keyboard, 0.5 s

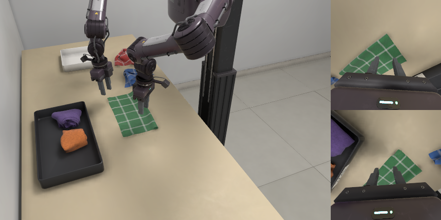R -273 708 1112, 8 100 -3, 37 0 93, 41. L -92 707 967, -8 100 2, -36 -1 -93, 39. Base. Camera 803, 0 60 80, 100 0 0

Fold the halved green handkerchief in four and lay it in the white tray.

R> d14 f4 s28 k1 q16 l2 z4 L> d16 f4 w48 i1 q16 j1 z4
